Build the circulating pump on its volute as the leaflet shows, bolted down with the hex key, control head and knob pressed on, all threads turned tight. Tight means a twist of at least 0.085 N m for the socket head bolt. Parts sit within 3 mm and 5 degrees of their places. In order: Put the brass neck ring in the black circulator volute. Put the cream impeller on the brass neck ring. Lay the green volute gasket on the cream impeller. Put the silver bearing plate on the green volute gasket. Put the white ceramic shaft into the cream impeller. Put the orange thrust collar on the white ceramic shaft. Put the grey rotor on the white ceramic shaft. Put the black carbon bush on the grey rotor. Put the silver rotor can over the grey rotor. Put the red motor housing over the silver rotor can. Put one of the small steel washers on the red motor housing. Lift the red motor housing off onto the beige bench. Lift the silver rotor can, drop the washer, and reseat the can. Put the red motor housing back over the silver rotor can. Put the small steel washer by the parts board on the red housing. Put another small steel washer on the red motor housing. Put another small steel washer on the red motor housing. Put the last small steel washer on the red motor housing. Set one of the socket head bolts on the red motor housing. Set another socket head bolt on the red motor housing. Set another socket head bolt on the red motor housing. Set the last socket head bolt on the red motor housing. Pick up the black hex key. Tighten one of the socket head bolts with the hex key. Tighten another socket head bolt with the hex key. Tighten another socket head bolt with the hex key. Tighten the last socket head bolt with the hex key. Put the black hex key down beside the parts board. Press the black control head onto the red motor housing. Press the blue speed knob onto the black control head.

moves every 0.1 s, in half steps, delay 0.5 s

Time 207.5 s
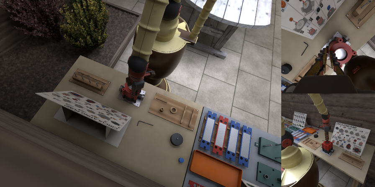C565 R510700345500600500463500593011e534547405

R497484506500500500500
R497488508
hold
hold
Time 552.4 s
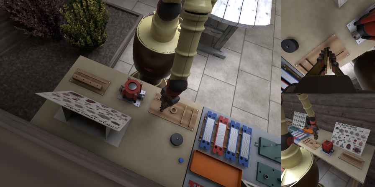C565 R554712332501600501447500585003e552554388

hold
hold
R499482503
R499466503
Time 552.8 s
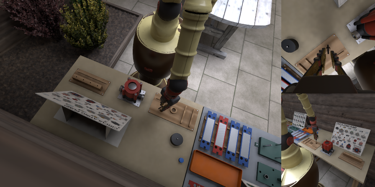C565 R554712332501600501447500585018e552554389

R498450501
R501448497500496500500
R513454473500488500500
R527470445501478502540
R542488417501468502540
R551504399498460501540
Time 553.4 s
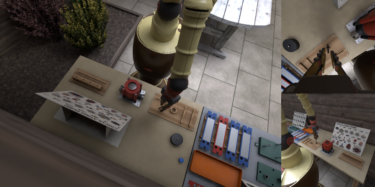C565 R554709332501600501447500585018e552552391

R552518393497458499540
R551530399497458499540
R548542407497460499540
R543552414497464499540
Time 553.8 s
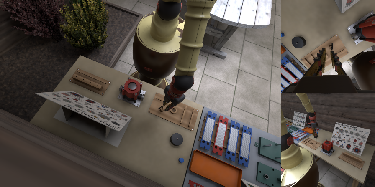C565 R557700326501600500440500580018e553550393

R534556432497472499540
R524554451497480499540
R513538473497488499538
R506522486496494497500
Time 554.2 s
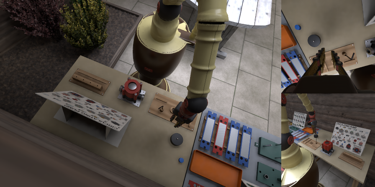C565 R567704304500600501420499560026e559560378

R503508496
R499500503497500499500
R499498503
hold
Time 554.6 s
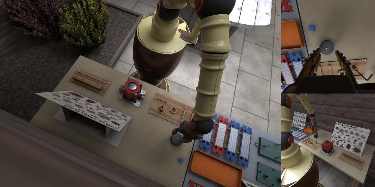C565 R575716289500600501409499541061e564573364

hold
hold
hold
hold
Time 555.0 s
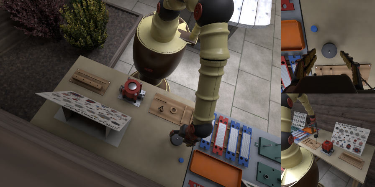C565 R576720287500600500408500539090e564576362

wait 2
R494506506
R490520507
R491536509
R496542505
R499536503
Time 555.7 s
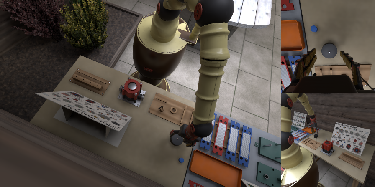C565 R576720287500600500408500539090e564576362

R499524503
R499510503
hold
hold
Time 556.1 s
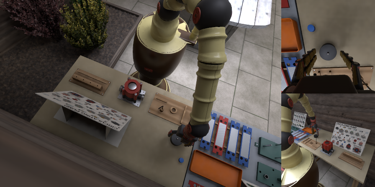C565 R575726288500600500408500539090e564579360

R499494503500498500460
R499496503500498500460
R499496503500500500460
hold
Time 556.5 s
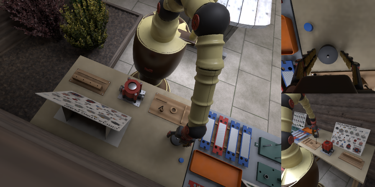C565 R575731288500600500408500539090e564583358

hold
R499496503498500501460
R499496503498500501460
R499496503500500500460
R499496503500500500490
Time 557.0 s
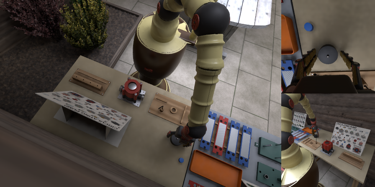C565 R575731288500600500408500538090e564583358

R499496503500500500490
R499496503500500500490
hold
hold
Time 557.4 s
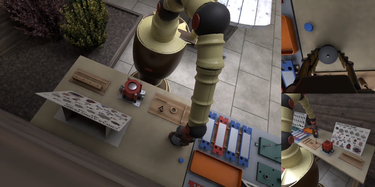C565 R575731288500600500408500538068e564582358

hold
hold
hold
R497480504
R493458508
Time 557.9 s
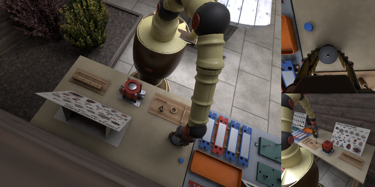C565 R575731288500600500408500538068e564582358

R476430524
R458412545
R441406563
R429410576
R422422584
R419430586
R416438589
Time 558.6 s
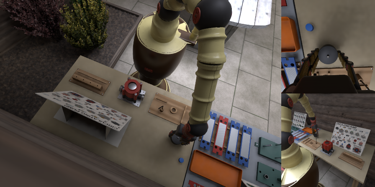C565 R573724290500600500408500538068e563577362

R413444591
R410452595
R408458596
R406468600
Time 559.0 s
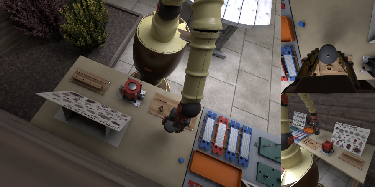C565 R559706304500600498408501538068e555560378

R406476600
R406488600
R408498596
R419510586
